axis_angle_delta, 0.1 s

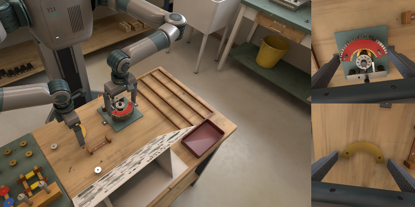R 498 -222 13, 0 0 -100, 100 -3 0, 128. L 545 1 71, 0 0 -100, 0 -100 0, 123. Base. Camera 1067 -339 821, -44 48 -76, 66 75 9

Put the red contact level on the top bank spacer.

right position: 0.0 0.0 0.0; gripper: 10.5
left position: 0.0 0.0 -0.1; rotation: 0.70 0.71 -0.08 0.1; gripper: 12.8
base: 0.0 0.0 0.0
